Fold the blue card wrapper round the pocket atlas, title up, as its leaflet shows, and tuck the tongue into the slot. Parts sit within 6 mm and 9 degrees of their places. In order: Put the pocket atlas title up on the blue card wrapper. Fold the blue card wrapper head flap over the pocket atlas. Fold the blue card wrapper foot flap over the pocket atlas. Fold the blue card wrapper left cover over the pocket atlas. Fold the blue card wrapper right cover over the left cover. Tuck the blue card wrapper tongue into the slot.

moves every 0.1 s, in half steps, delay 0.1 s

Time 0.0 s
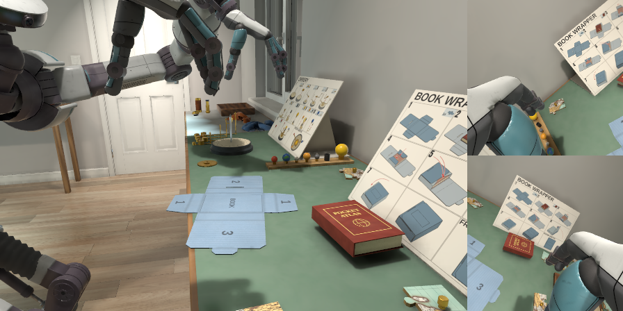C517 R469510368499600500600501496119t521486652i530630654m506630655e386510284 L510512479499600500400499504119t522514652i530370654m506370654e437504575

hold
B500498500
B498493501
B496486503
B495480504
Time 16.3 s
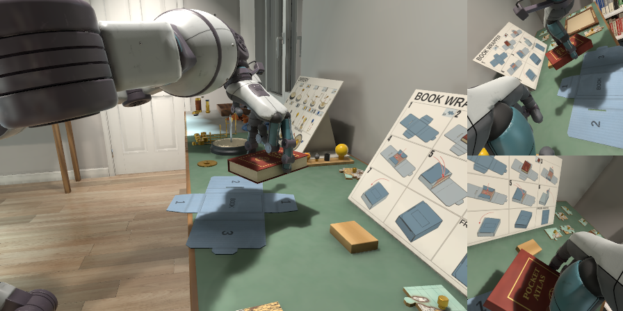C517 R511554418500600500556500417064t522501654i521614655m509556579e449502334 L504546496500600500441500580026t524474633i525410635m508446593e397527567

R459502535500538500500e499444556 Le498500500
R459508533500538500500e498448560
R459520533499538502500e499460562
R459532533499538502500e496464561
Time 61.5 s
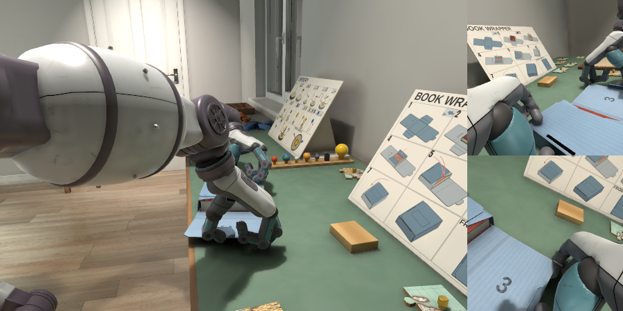C517 R494586383475596511597524507028t527524633i525591636m509555593e420502279 L501582449493585448421527555027t524474633i525410635m508446593e396559560

R508500508527480493500t500501500i500499500
R509504512529482493500t499500501
R511504518532484496500t497500501
R512508522532486505500
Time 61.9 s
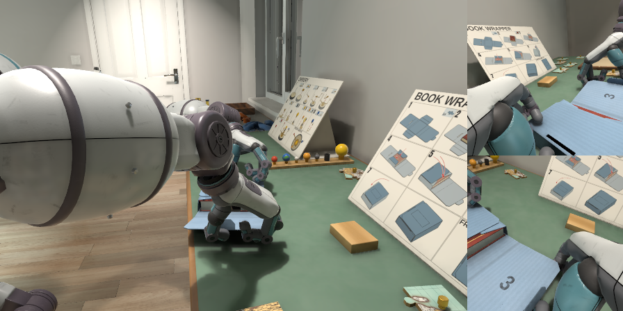C517 R495586385477594526595516526026t527526633i525591636m509555593e414509273 L501582449493585448421527555027t524474633i525409635m508446593e396559560

R513510528531490511500
R512512534529494516500e515538513
R511512536527496518500e518536516
R509510537525500517500
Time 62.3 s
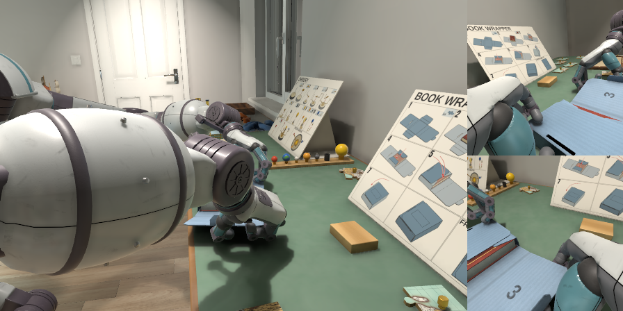C517 R497586392468584544592515537026t525526633i525590636m509555593e415518273 L501582449493585448421527555027t524474633i525410635m508446593e396559560

R507508527517502512500m500500501
R505500519
R503486520i500501500
R502470524498504499500t500499500 Li500504502
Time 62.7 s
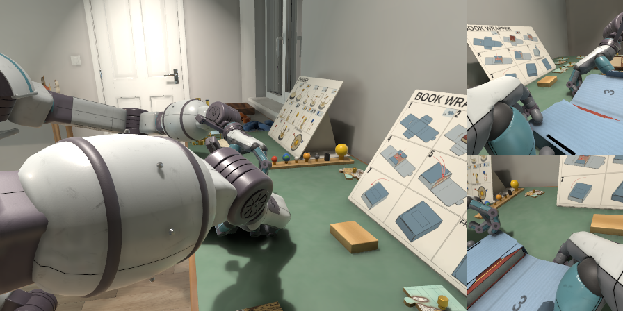C517 R497587398461574555590519539026t524526633i525590635m509555593e418523276 L501582449493585448421527555027t524474633i525410635m508446593e397559560

R501462531491508496500m500500499
R501460539484510496500e520436522
R501462547484514494500e524428529
R498470552484518496500e528432538
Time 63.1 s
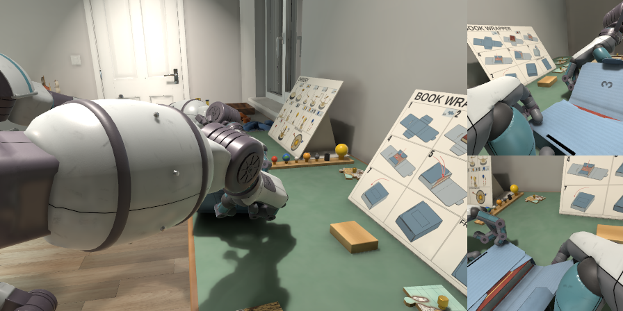C517 R498579404465578552592519534027t524525633i525591635m509555593e420515279 L501582449493585448421527555027t524474633i525410635m508446593e396559560

R500478558483520496500e532432548
R501482564483520496500 Li499504502
R500486568483520496500
R502488565485520498500
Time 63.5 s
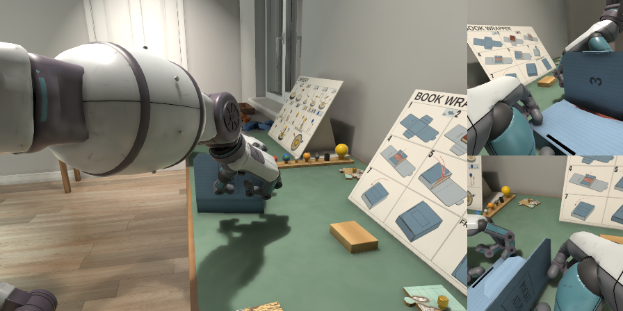C517 R497574416475585547597519518027t524525633i525591635m509555593e427501288 L501582449493585448421527555027t524474633i525409635m508446593e396559560

R502492559489514498500
R502498551494510499500e527476551
R505500536
R504502524
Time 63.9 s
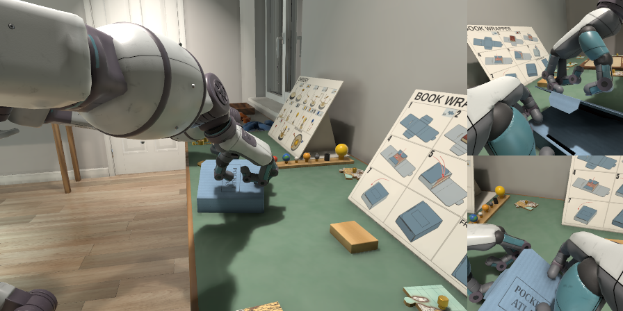C517 R497572428481589542598519505027t524525633i525590635m509555593e434494301 L501582449493585448421527555027t524474633i525409635m508446593e396559560

R503504512498500500500
hold
hold
R502504500
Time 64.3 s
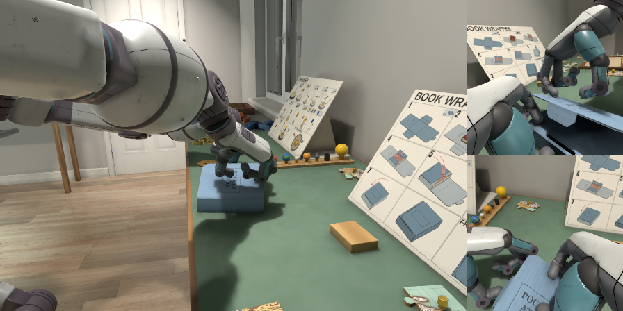C517 R498572431482589542598518504027t524525633i525590635m509555593e436493304 L501582449493585448421527555027t524474633i525409635m508446593e396559560

Li499503501
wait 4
L498520500505504503500
R502504501 L500514500504508501500
L500508500504506499500
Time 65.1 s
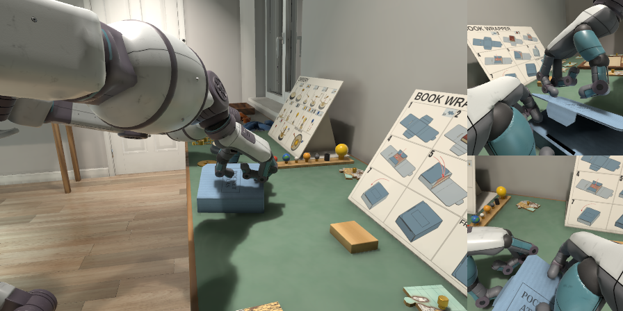C517 R498572431482589542598518504027t524525633i525590635m509555593e436494304 L501582449493586449422527556027t524474633i525409635m508446593e397559559

R500504502 L498502500501502498500
R501506504 L498498499499500494500
R500508508 L498496500498496490500
R499514513i499503501 L499498502498486492500
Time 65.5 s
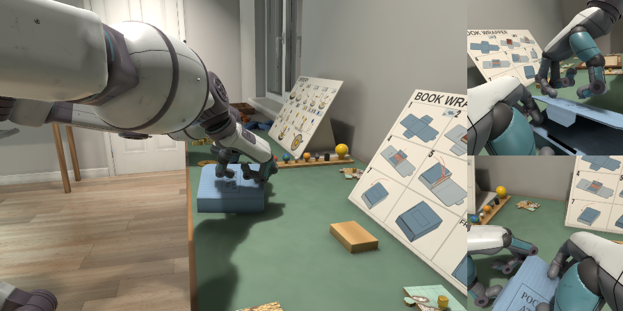C517 R498572432482589542598518504026t524525633i525589634m509555593e436494304 L501582449495586449424530558026t524474633i525411636m508446593e396560560

R499518515 L501498504499476496500
R499520515i499505502 L501498506500470500500
R501518512 L501498506500470500500i499499499
R500516510i499505503 L501498506500468498500
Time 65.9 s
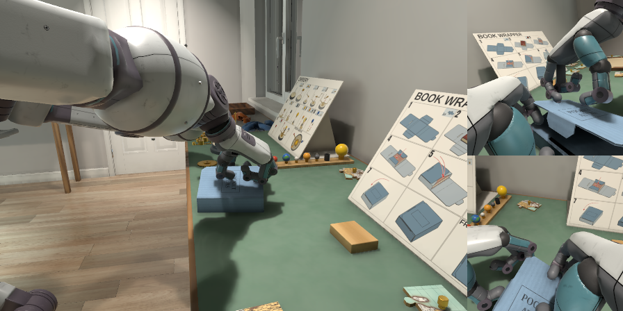C517 R498574434483589542598518503026t524525633i525588633m509555593e437495306 L502582450505586449416532544025t524475633i525413636m508446593e392558563

R501514506i499505503 L501500506501468498500i499498499
R501512504 L501500506501468498500t501500500i499498499
R501512504i499505502 L503500505500468498500i499498499e491518498
L504500507500470500500i499498499
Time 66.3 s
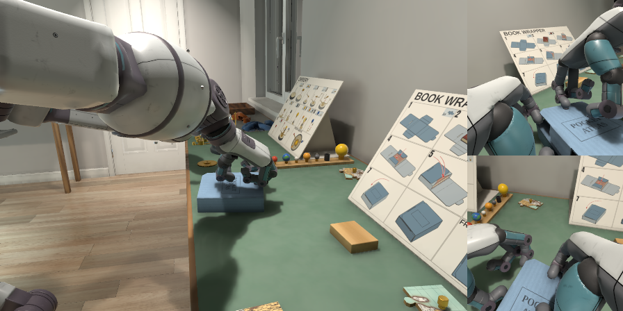C517 R498576435482589542598518504027t524525633i525590635m509555593e438496307 L502581452518586452408532524026t524474633i525410636m508446593e389560564

Ri499504502 L503500505500474500500
L505502503500482500500i499500500
Li500501500
hold
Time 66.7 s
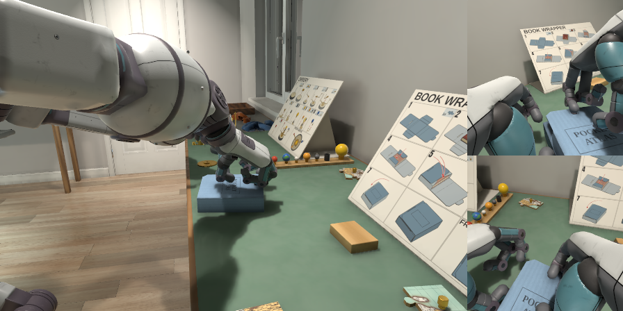C517 R498576435482589541598518504027t524525633i525591635m509555593e438496307 L503581453526586455406533507027t524474633i525409635m508446593e388563563

hold
L502498501502496516500
L503496503503492530500t502500500
L506496501502494534500
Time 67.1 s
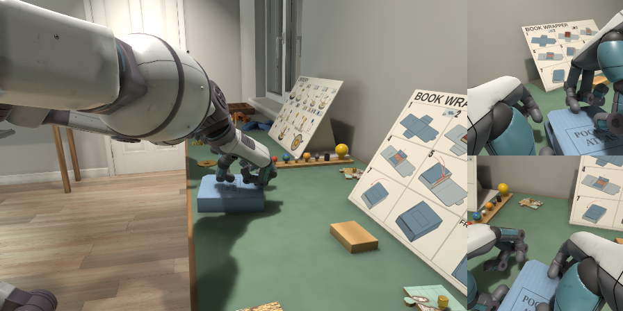C517 R498576435483589541598518504027t524525633i525591635m509555593e438496307 L503581453523587456404528505027t524474633i525409635m508446593e389563563

L510500500502498533500t500499500
L508500498503500520500t499500500
L502500493
R500510502i499504501 L500502492
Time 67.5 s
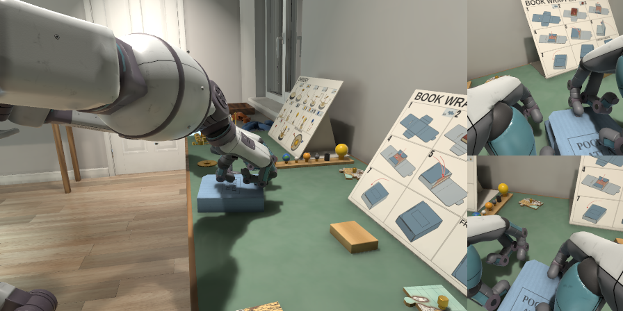C517 R498576435482589541598518504027t524525633i525590635m509555593e438496307 L504580453505590458400507503026t525474633i525409635m508446593e397559559

L501502494
L501502496
R500510502 Lt502501501
hold
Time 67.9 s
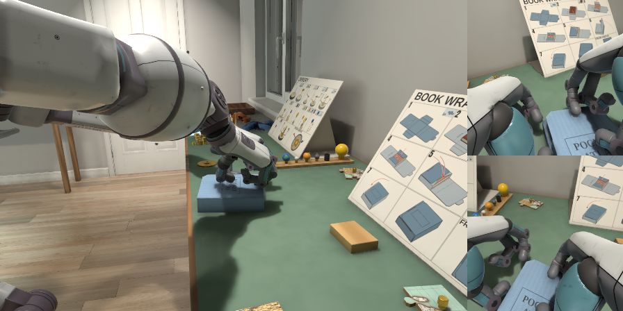C517 R498576435483589541598517503027t524525633i525591635m509555593e438496307 L503580452505591458400507503026t522474632i525409635m508446593e398560558

Lt503501501
hold
R500508502 Lt504501501
R500506502 L501502496
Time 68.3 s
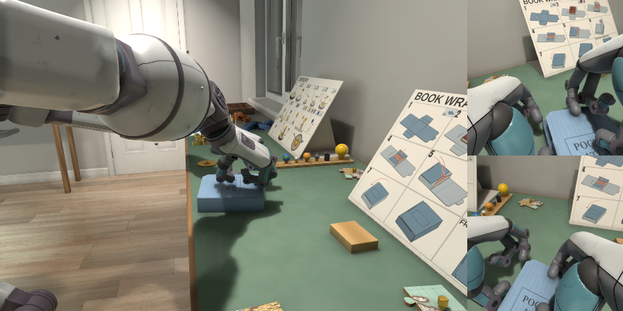C517 R498576435483589541598517503027t524525633i525591635m509555593e438496307 L503580452505591458400507503026t523474633i525409635m508446593e398560558

R500504502 Lt503501501
Lt502501501
R502500500
R502502500i500501501
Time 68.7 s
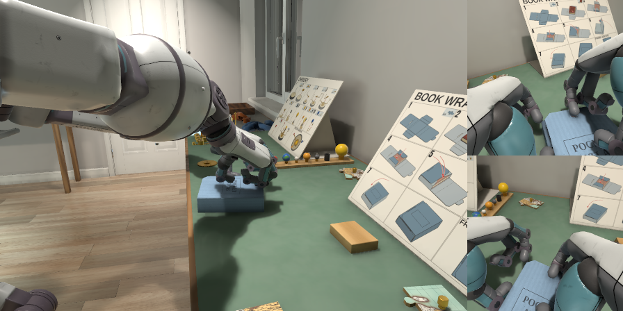C517 R498577435482589541598518504028t524525633i524593636m509555593e438496307 L504580452505591458400507503027t525475634i525409635m508446593e398560558

R502504500
R500506500i500500501 Lt501500500
R500508500
R500510500i499500500
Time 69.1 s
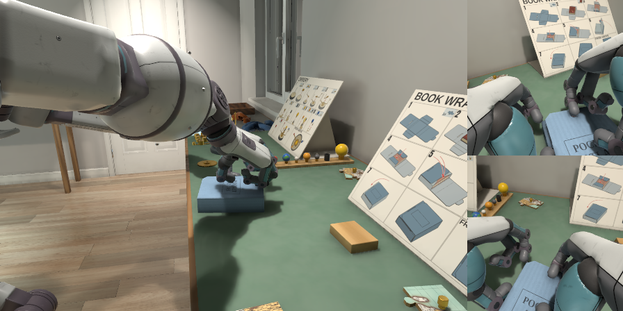C517 R498577435482589541598518504028t524525633i524592636m509555593e438496307 L504581452505591458400507503027t525475634i525409635m508446593e398560558

Lt500500499
Ri500499500
R499504502
hold
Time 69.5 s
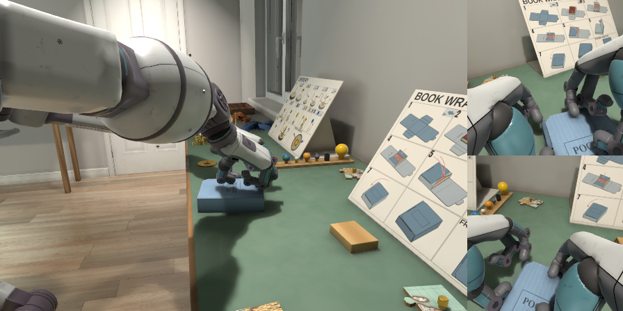C517 R498577435482589541598518504027t524525633i524591636m509555593e438497307 L504580452505591458400507503027t524475633i525409635m508446593e398560558

L499500502
L496498516t501499500
L493496529500500498500
R500504500 L487492530498504492500t500499500
R500508500i500500499 L482490519499506488500t499500500e466486529
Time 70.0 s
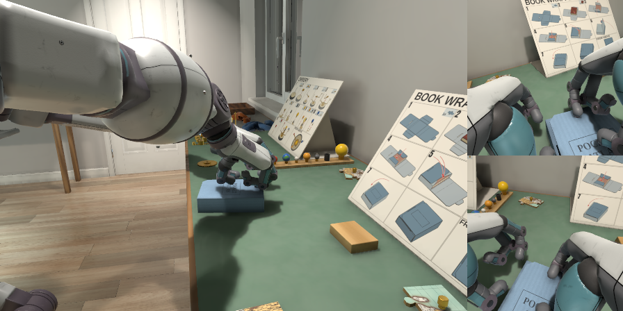C517 R498578435482589541598518504027t524525633i525591636m509555593e438497307 L503580455506591458400508503027t525474633i525409635m508446593e396559560

R500510500 L488494509500504492500
R498510499
R500512498
R500514498
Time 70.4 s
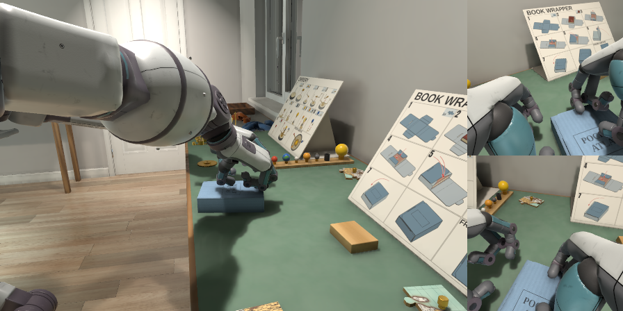C517 R498579435482589542598518504027t524525633i525591634m509555593e438498307 L500578457510590458401514506026t524474633i525409635m508446593e391557564

R498516499i499500502 L500500500
R498518499
hold
hold
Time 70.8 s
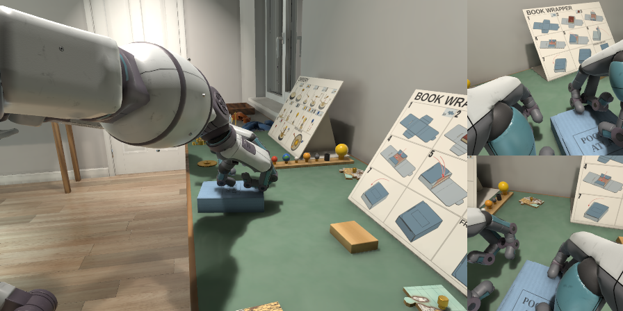C517 R498579435483589542599517504026t524525633i525590633m509555593e438498307 L500578457510590457401514506026t524474633i525409635m508446593e391557564

Ri499502503
Ri498502503
Re500496502 L500500498500500498500
R498512499i498503504 L481496490499500494500
R498506499499500506500 L460492481499500488500
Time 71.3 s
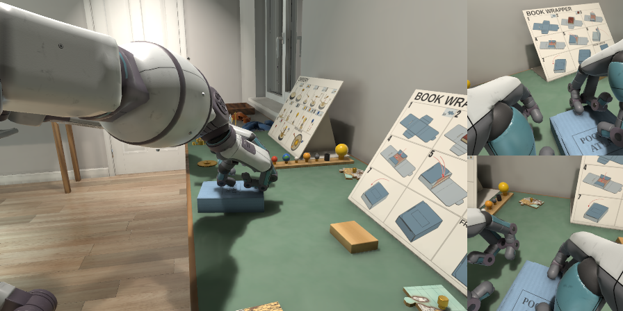C517 R498579435483589542599516504026t524525633i525589634m509555593e438497307 L500578457511590457401515506026t524474633i525409635m508446593e391557564

R503496497500498510500 L443490471500498482500
R515490494499498515500 L434486465499498480500
R534490489499496521500 L426488460498498484500
R547494489499494523500i500501499 L423496455498498490500
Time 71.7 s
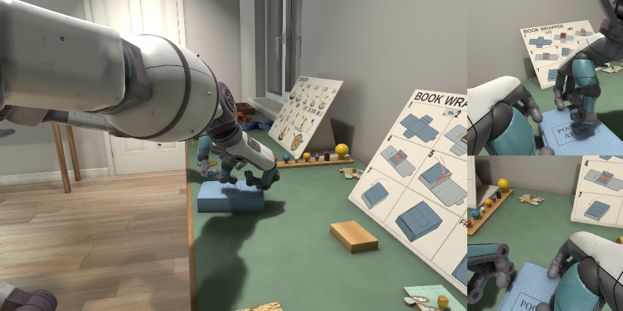C517 R500577434476588541597523506028t524525633i524592638m509555593e438496308 L487575450523587457404528505026t524474633i525409635m508446593e384559567

R545506491499496515500i500499498 L429512454499500496500e493522496
R538518495 L440526455e500524492
R520528497 L467530467e503526487
R500526500i500499499 L496530483e503520489
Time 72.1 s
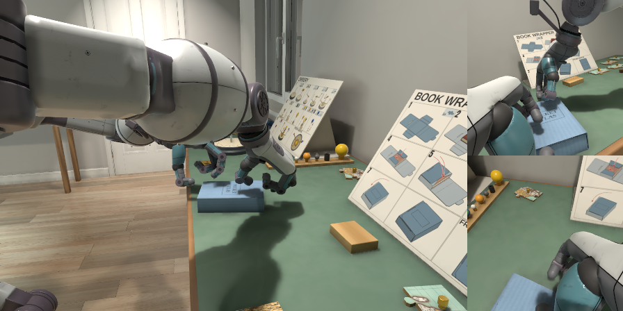C517 R509579433467586540594532508027t525525633i524591636m509555593e441500312 L473578440526586457405531504026t524474633i525409635m508446593e382564566

R488516501 L513520493
R484506502 L516506498
R484504502 L516500500
R486504501t499500501 L515500501
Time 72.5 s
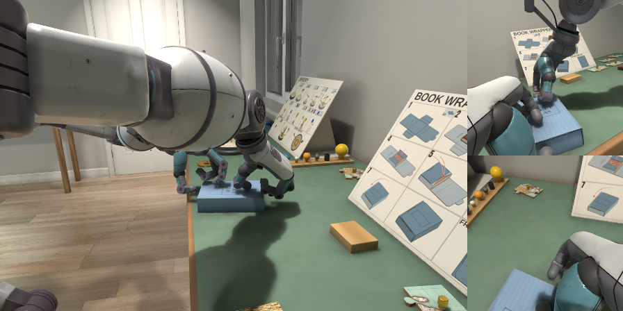C517 R506582433468586540594532508026t525526633i525590635m509555593e441502311 L475581439526586457405531504026t524474633i525409635m508446593e383567564

R486502501 L514502499
R486502501 L512500499
Re497494497 L506500501
Rm500500501
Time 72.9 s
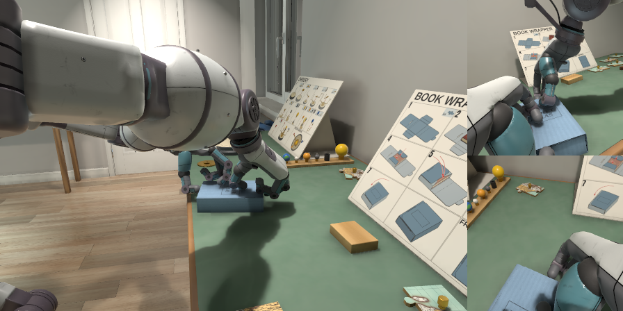C517 R504581433468586540595532508026t525527633i525590635m509555592e440501310 L478581438526586457405530504027t524474633i525409635m508446593e385568563

Rt499499500
hold
Rt499498500
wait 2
L500500500
Rm500499502
hold
Rt500501500
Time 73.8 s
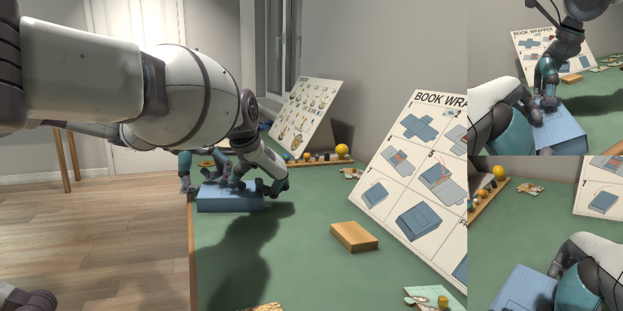C517 R504581433468586539595531508026t524525633i525590635m509554593e440500311 L478581439526586457405531504027t524474633i525409635m508446593e385568563

Rm499500501
R496506501 L502500500
R494506501 L504500499
Rm500501501 L504500499
hold
R496506501
hold
Rm501500501
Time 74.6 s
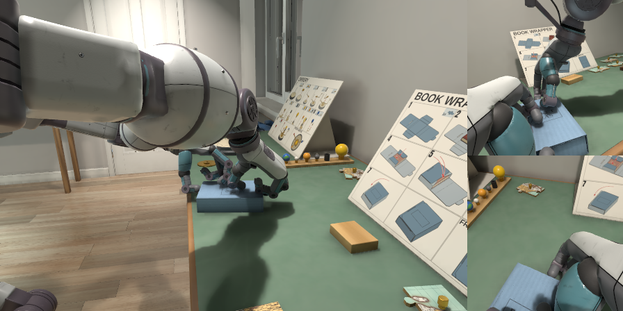C517 R504581433468586539595531508026t524526633i525590635m508555593e440500310 L478581438526586457405531504027t524475633i525409635m508446593e385568563

R502508501 L496500501
R515510501 L486500501
R522502497 L478494501
R522490497500500502500 L478484503
R517468494m500500499 L485466508
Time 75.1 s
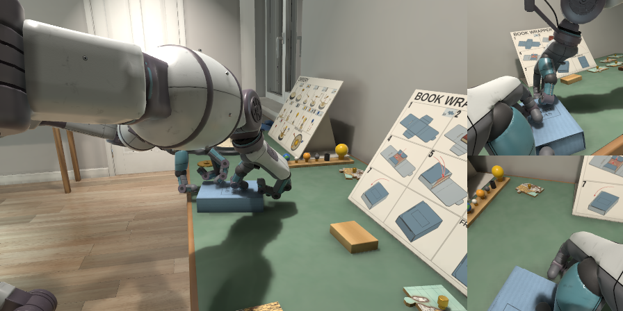C517 R506582433468586539594532508027t525525633i525590635m509554594e441501311 L475581439526586457405531504027t524474633i525409635m508446593e383567563

R505444488500500498500e489466490 L495446514502500501500
R492428475496502493500 L508430523504500507500
R478420462492504485500 L519422536507498513500
R472424451491506480500 L531426550513498519500
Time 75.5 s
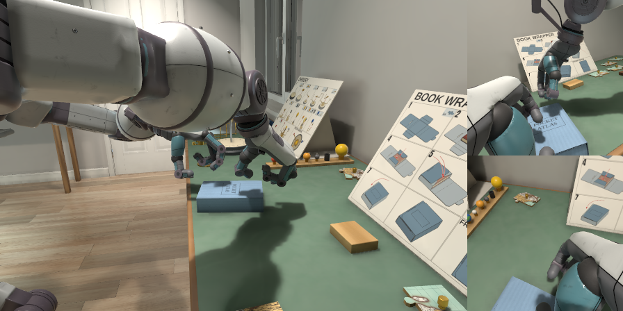C517 R508571430470587539595530507026t524526633i525590635m509554593e439495309 L474570442524587458404529504027t524474633i525410635m508446593e385561566

R466428445488506478500 L537430557516498523500e540432503
R463440443488506478500e451448452 L537440559514498523500
R466452445488506478500e452454456 L535452557513498521500
R469462450487506481500e461476460 L532464554513498518500
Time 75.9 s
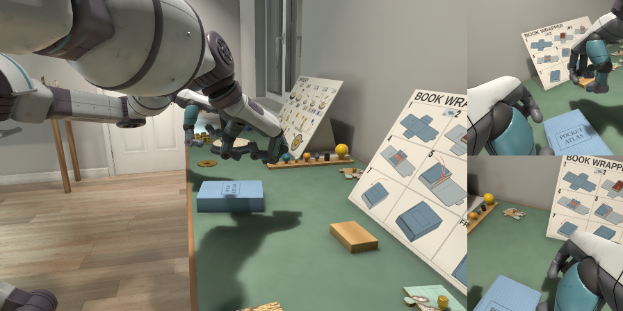C517 R501556418487593533599514501026t524526633i525590635m509554593e429483298 L481555454511594467401513504027t524474633i525410635m508446593e392548567

R475472457488506484500e473500463 L528472547512500516500
R484482469491504490500e483510473 L522482532509500512500
R493492487e493506487 L512492514
hold
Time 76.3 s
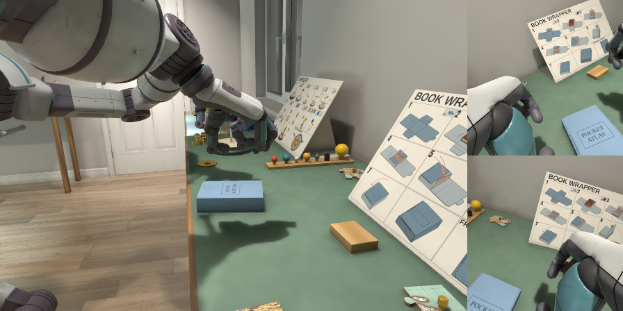C517 R496549408500597526600501496026t524526633i525590635m509554593e422481290 L486548464499596474400500505027t524474633i525410635m508446593e396542565

hold
hold
hold
hold
